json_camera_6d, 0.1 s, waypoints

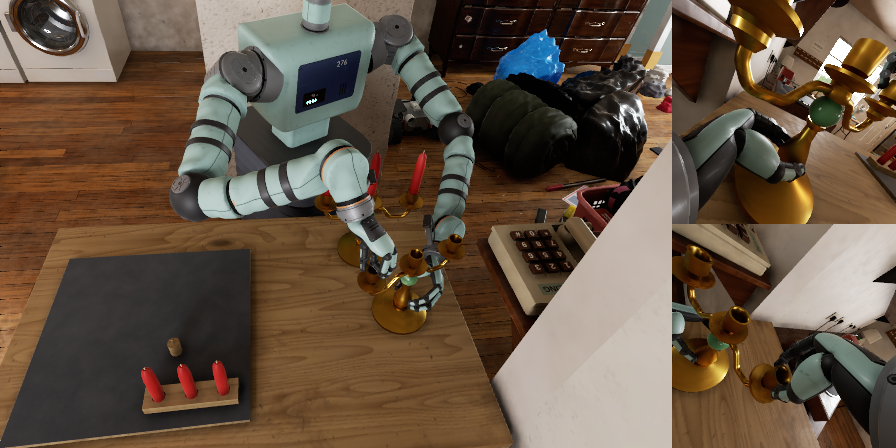R 70 83 773, -7 74 67, 67 53 -52, 11, tips 4 22 104, 19 55 106, 5 38 58. L 150 152 907, -86 47 -19, -48 -65 59, 31, tips 13 -16 105, 18 -59 105, 4 -60 105. Base. Camera 790, 7 -70 -71
{"right": {"position": [0.070, 0.083, 0.773], "rotation": [0.740, -0.413, 0.531, 0.669, 0.535, -0.516], "gripper": 0.011, "thumb": [0.004, 0.022, 0.104], "index": [0.019, 0.055, 0.106], "middle": [0.005, 0.038, 0.058]}, "left": {"position": [0.150, 0.152, 0.907], "rotation": [-0.153, -0.596, -0.788, -0.483, -0.650, 0.586], "gripper": 0.031, "thumb": [0.013, -0.016, 0.105], "index": [0.018, -0.059, 0.105], "middle": [0.004, -0.060, 0.105]}, "base": [0.000, 0.000, 0.000]}

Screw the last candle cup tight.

{"right": {"position": [0.070, 0.083, 0.773], "rotation": [0.746, -0.403, 0.531, 0.662, 0.538, -0.522], "gripper": 0.000, "thumb": [0.015, 0.025, 0.104], "index": [0.013, 0.053, 0.105], "middle": [0.005, 0.038, 0.057]}, "left": {"position": [0.149, 0.153, 0.908], "rotation": [-0.157, -0.597, -0.787, -0.482, -0.649, 0.588], "gripper": 0.017, "thumb": [0.010, -0.035, 0.100], "index": [0.018, -0.048, 0.102], "middle": [0.004, -0.052, 0.102]}, "base": [0.000, 0.000, 0.000]}
